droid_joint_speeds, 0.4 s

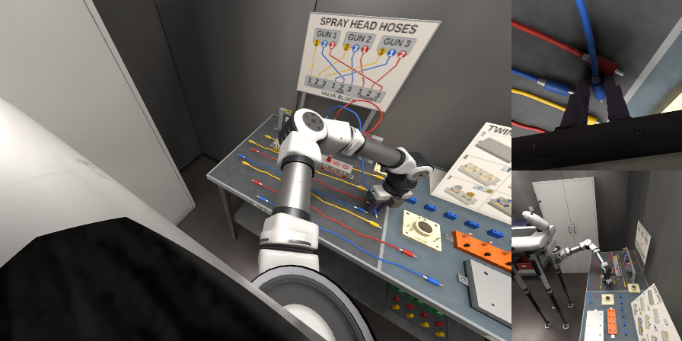R joints -26 103 110 93 74 70 -98, 748 -166 17, -5 -3 -100, 60 -80 -1, 21. Torso joints 666. Base. Camera 236 42 596, 56 36 -75, 53 -85 0

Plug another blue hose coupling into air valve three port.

[0.00, 0.00, 0.00, 0.00, 0.00, 0.00, 0.00, 1.00, 0.000, 0.000, 0.000, 0.000]
